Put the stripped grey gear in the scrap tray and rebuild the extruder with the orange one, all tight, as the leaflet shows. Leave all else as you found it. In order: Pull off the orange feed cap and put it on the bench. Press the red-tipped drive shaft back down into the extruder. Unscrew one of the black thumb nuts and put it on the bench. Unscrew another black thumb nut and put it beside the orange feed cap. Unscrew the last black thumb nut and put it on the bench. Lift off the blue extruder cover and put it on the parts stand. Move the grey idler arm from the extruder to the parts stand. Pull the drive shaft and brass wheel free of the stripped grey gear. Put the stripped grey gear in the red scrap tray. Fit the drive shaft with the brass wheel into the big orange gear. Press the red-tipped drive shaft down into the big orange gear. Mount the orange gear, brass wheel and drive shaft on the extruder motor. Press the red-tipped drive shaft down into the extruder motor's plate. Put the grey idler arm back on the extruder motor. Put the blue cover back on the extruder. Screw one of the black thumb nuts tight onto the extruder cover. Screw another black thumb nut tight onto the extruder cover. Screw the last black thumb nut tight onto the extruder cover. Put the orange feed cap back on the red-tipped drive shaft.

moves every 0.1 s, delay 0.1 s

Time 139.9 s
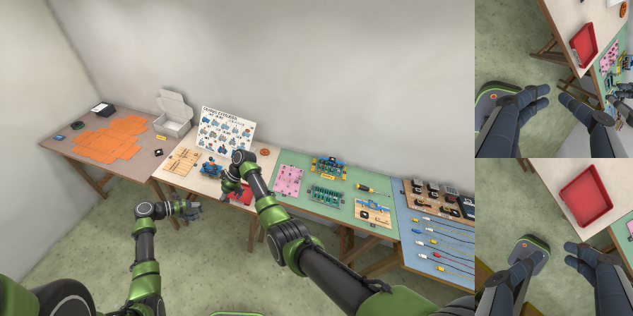C548 R493703365502600503580496560032t500475646i512524646m488524646e532641293 L453712352553582523575442533013t500516645i512486647m488486647e437663253 E502547

B511536477
B512540474
B514543471
B515547469
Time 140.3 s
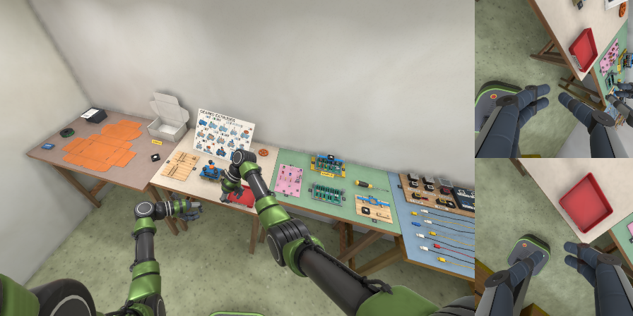C548 R493703365503600503580496560032t500475646i512524646m488524646e532641293 L454712352553582523575442533013t500516645i512486647m488486647e436663253 E502547

B516551466
B517555464
B519558462
B520560461
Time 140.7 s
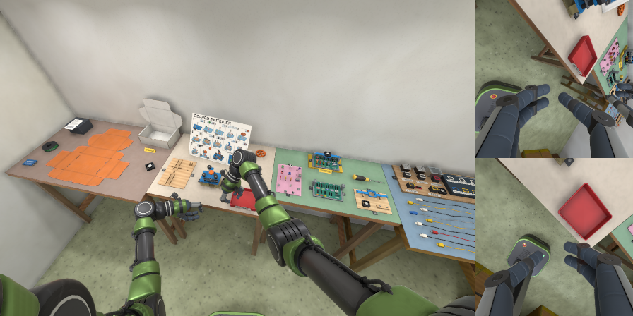C548 R493703365503600503580496560032t500475646i512524646m488524646e533641293 L454712352553582523575442533013t500516645i512486647m488486647e438663252 E502547

B520562459
B521564457
B522566456
B522567456
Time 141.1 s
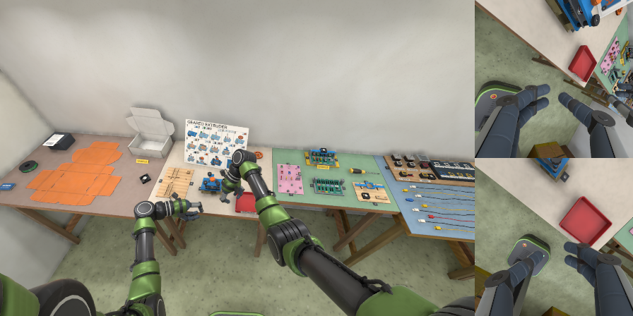C548 R493704365503600503580496560032t500475646i512524646m488524646e534641293 L454712352553582523575442533013t500516645i512486647m488486647e439663252 E502547

B522568456
B523568455
B523568455
B522568455
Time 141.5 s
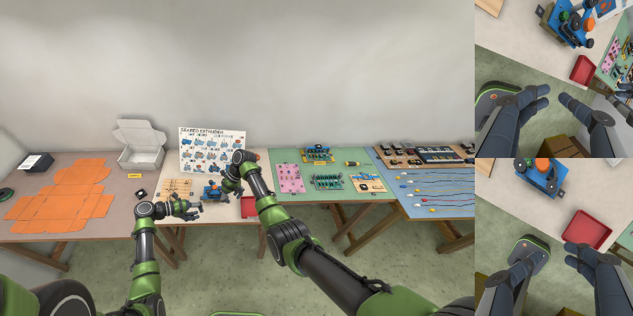C548 R493703365503600503580496560032t500475646i512524646m488524646e532641293 L454712352553582523575442533013t500516645i512486647m488486647e436663254 E502547

B522567456
B522566456
B521564458
B520562459
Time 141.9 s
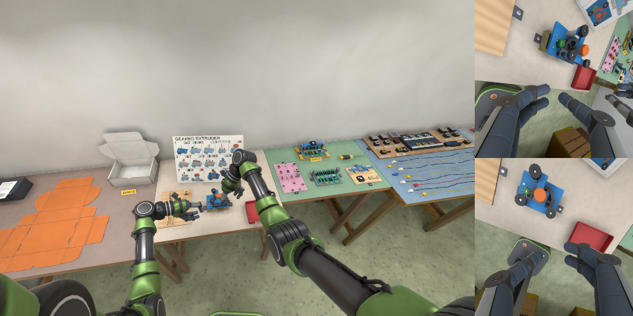C548 R493703365503600503580496560032t500475646i512524646m488524646e532641293 L454712352553582523575442533013t500516645i512486647m488486647e436663254 E502547

B519560461
B518557462
B517554464
B516551466
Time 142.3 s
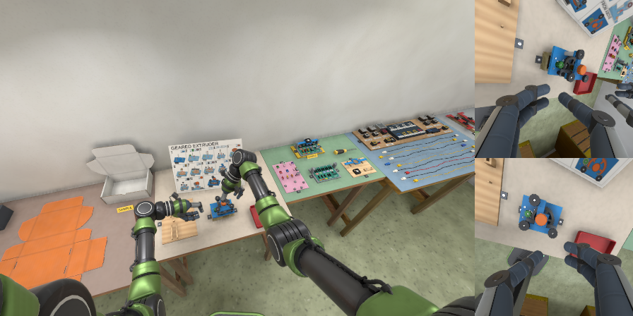C548 R494704365503600503580496560032t500475646i512524646m488524646e533641293 L454713352553582523574442533013t500516645i512486647m488486647e437663253 E502547

L502499499 B515547469
B514543472
B512539475
B511535477
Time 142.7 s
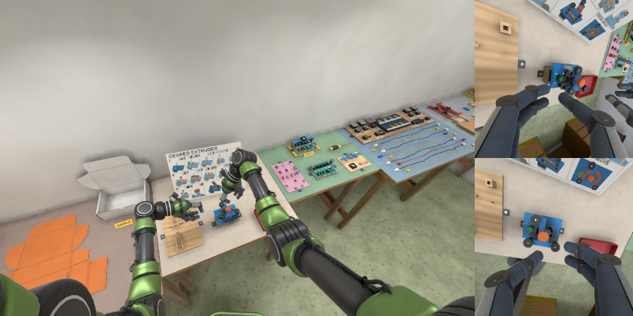C548 R494704365503600503580496560032t500475646i512524646m488524646e533641292 L454713352553582523575442533013t500516645i512486647m488486647e438663253 E502547

B509530480
B508525483
B506520487
B504515490
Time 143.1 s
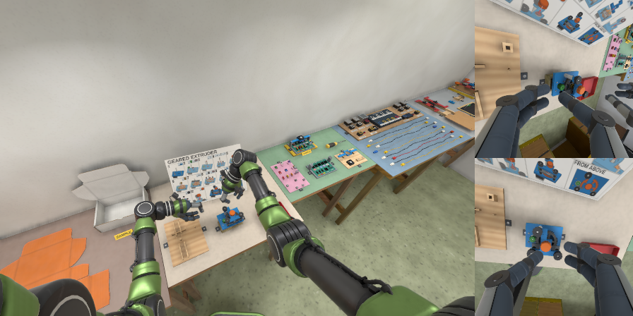C548 R494704365503600503580496560032t500475646i512524646m488524646e535641292 L455713351553582523574442533013t500516645i512486647m488486647e440663251 E502547

B502510494
hold
hold
hold
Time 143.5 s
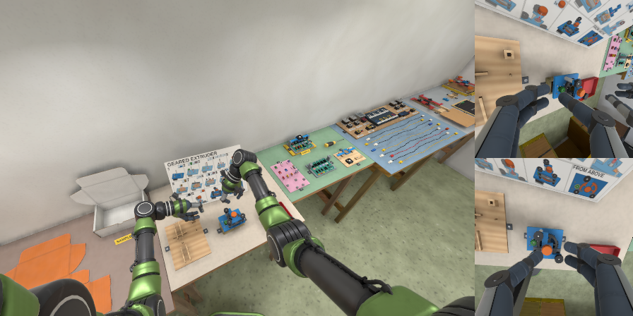C548 R494704365503600503580496560032t500475646i512524646m488524646e535641292 L455713351553582523574442533013t500516645i512486647m488486647e440663251 E502547

hold
hold
hold
hold
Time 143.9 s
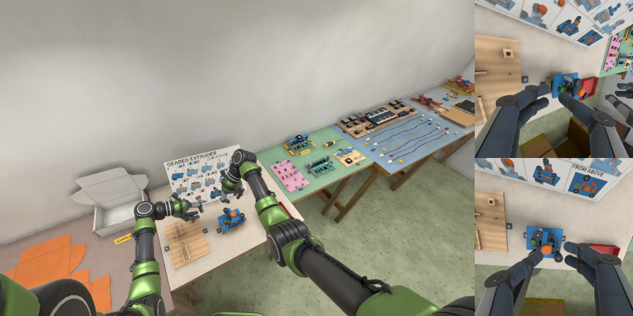C548 R493703365503600503580496560032t500475646i512524646m488524646e533641292 L454712352553582523575442533013t500516645i512486647m488486647e438663252 E502547

hold
hold
hold
E503505
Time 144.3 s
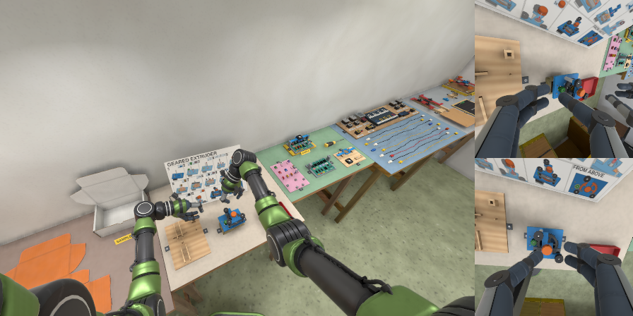C548 R493704365503600503580496560032t500475646i512524646m488524646e534641292 L454713352553582523575442533013t500516645i512486647m488486647e439663251 E502547

E516524
E532548
E543564
E539558
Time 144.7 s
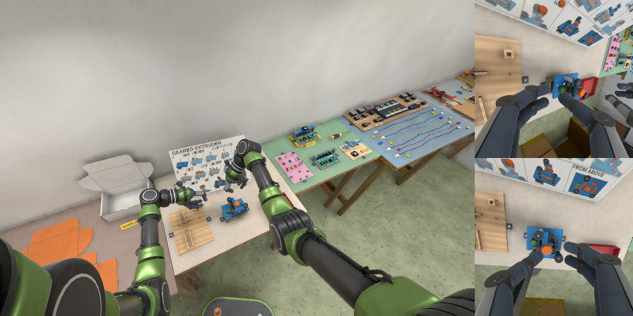C552 R500702366503600502583496556032t500475646i512524646m488524646e537639291 L460711354554582521576442530013t500516645i512486647m488486647e440661255 E505552

hold
hold
hold
hold
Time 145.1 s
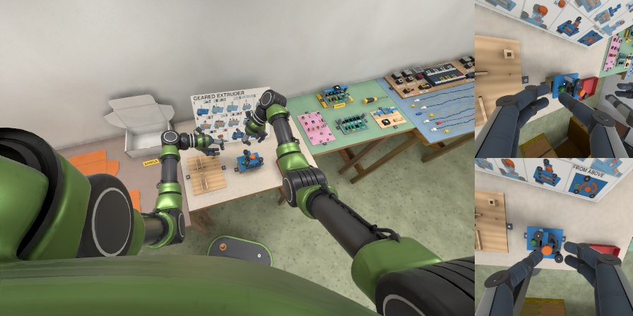C564 R519697367503600502589496545032t500475646i512524646m488524646e545634288 L478706361556582513579442519013t500516645i512486647m488486647e445656265 E513563

hold
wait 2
B497498502
B489492506
B480486511
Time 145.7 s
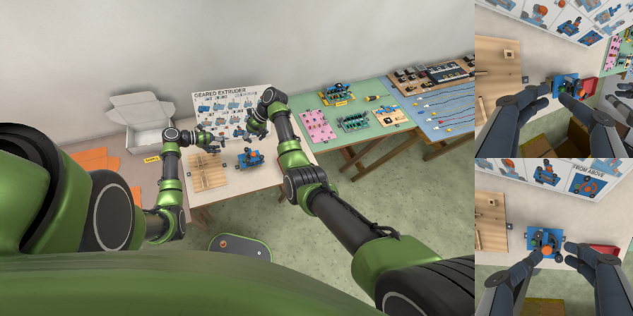C564 R519697366503600502589496545032t500475646i512524646m488524646e546634286 L478706360556582513579442519013t500516645i512486647m488486647e445656263 E513563

B477484512
B484489508
hold
hold
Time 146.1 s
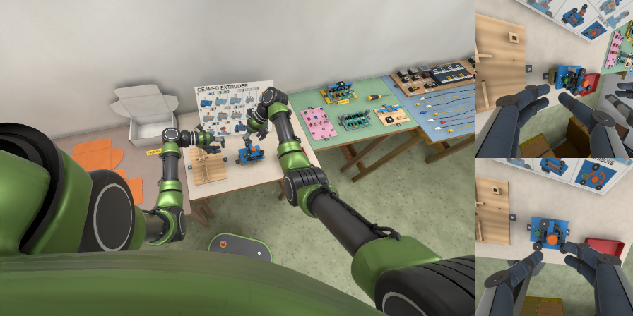C564 R519696367503600503589496544032t500475646i512524646m488524646e545635288 L478705361556582514580442519013t500516645i512486647m488486647e445656266 E513563

hold
hold
hold
hold
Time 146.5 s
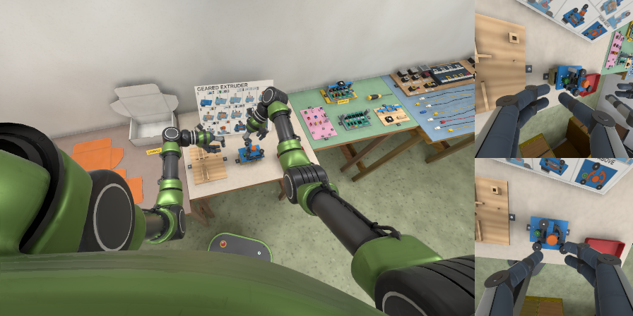C564 R520698366503600501589496544032t500475646i512524646m488524646e546634286 L479707360556582513579442519013t500516645i512486647m488486647e445656263 E513563

hold
hold
hold
hold
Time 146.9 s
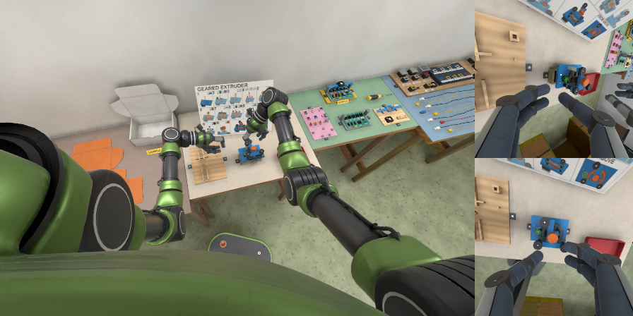C564 R519697367503600502589496545032t500475646i512524646m488524646e545635288 L478706361556582513579442519013t500516645i512486647m488486647e445656266 E513563

hold
hold
hold
R501500497 L501500497
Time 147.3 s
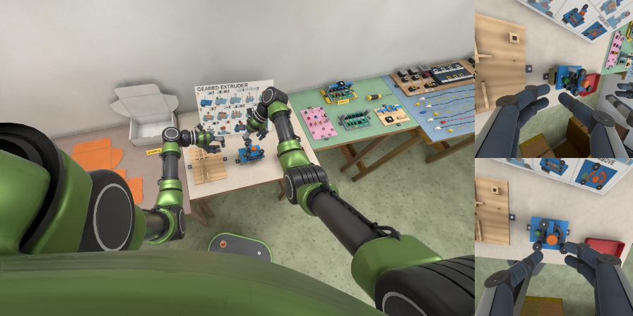C564 R519697366503600502589496545032t500475646i512524646m488524646e546634287 L478706360556582513579442519013t500516645i512486647m488486647e445656264 E513563

R501506497e500505502 L501506498e500507502
R501511499e500510503 L501511499e500512502
R501512500e500512502 L501512500e500514502
hold
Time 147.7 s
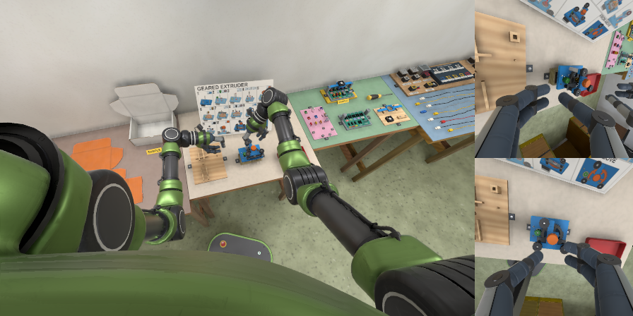C564 R519697367503600502589496545032t500475646i512524646m488524646e545635288 L478706361556582513579442519013t500516645i512486647m488486647e445657266 E513563

hold
hold
hold
R500509497500501500500 L510508501
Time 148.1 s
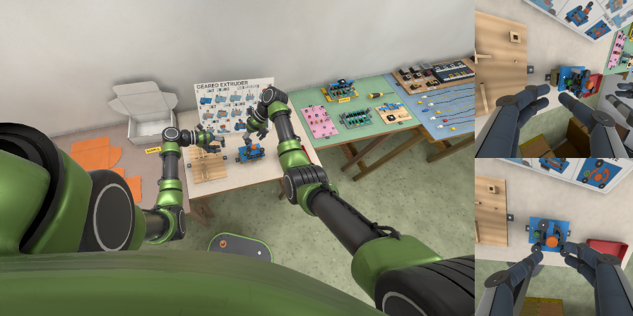C564 R519697367503600502589496545032t500475646i512524646m488524646e546634287 L478706361556582513579442519013t500516645i512486647m488486647e445656265 E513563

R499520497500502500500 L520518506
R499530497500503500500 L532528511
R499533497500504500500 L537532513
R499532497 L539534513
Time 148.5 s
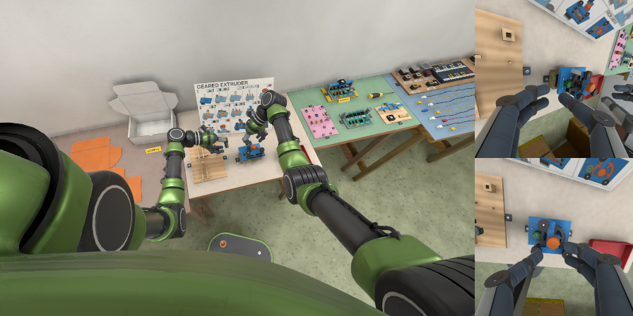C564 R519702367503600502590496543032t500475646i512524646m488524646e545634288 L483711363556582513579442519013t500516645i512486647m488486647e445656268 E513563

R500528497500503500500 L536534511
R500522498 L530530508
R501517498t500504500i500497500m500497500 L522526505
Rt500505500i500496500m500496500 L514521503
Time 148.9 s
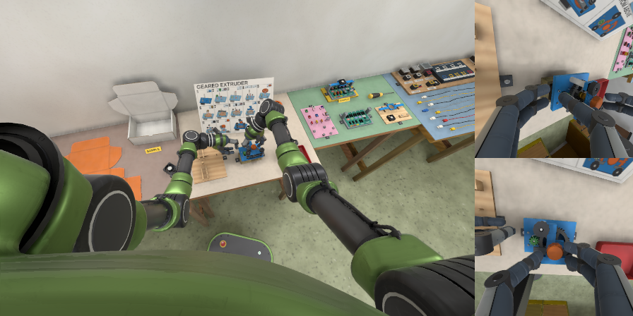C564 R518713366504600501592496540032t500475646i512524646m488524646e545632290 L496723367556582513579442519013t500516645i512486647m488486647e448654277 E513563

R500504498t500505500 L508517501
Rt500505500i500496500m500496500 L504513500
Rt500505500i500499500m500496500 L502509499
Rt500506498i500496499m500496499
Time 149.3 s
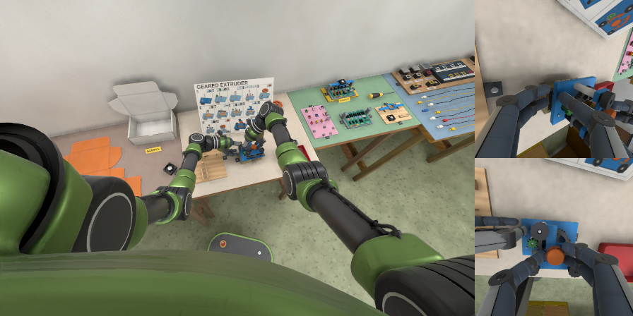C564 R518715366504600501592496540023t500480646i512521647m488520646e545632290 L499729368556582513579442519013t500516645i512486647m488486647e448653281 E513563

Rt500519491i500484494m500485494 L500504499500500501500
R501500499t500530483i500474489m500475489
Rt500532480i500470486m500471486 L501503499
Ri500472487m500471486
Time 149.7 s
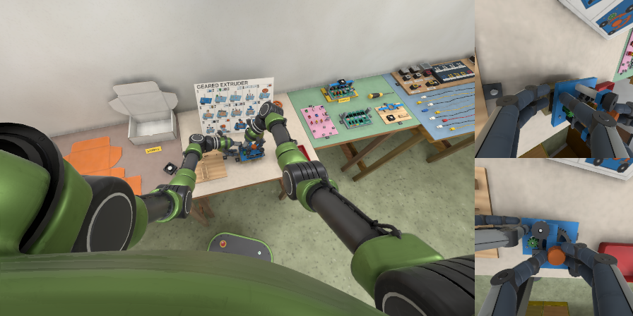C564 R519715366504600502592496540018t500484644i512519646m488520646e545632291 L499729369557581513579442519014t500517645i512486647m488486647e449652282 E513563

Rt500526486i500476490m500474489
Rt500521490i500480493m500478492
Lt500498501
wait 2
R501500500 Lt500498500
hold
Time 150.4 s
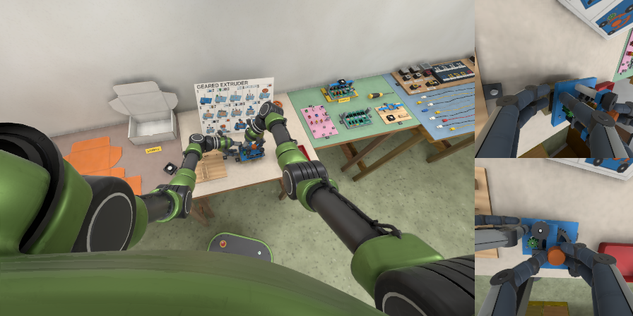C564 R519715366504600502592496540018t500484644i512518646m488519646e545632291 L499729369557581513579442518014t500517646i512486647m488486647e449652282 E513563

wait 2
R501498499t500524488i500480491m500477490 L501504498
R501495499t500523489i500480492m500478491 L501505498
R501493498t500522490i500481492m500479491
R501492498
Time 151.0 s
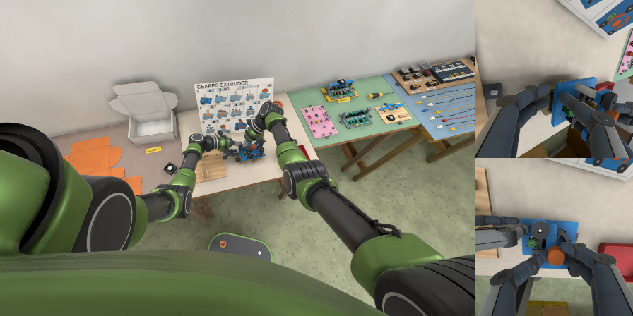C564 R519714366504600501592496540018t500483644i512518646m488519646e545632291 L499729369557581513579442519014t500517646i512486647m488486647e449652282 E513563

R501491499t500526487i500478490m500476489 Lt500497499
R501491499t500529484i500476489m500474488
R500491500t500532481i500473487m500471486
hold
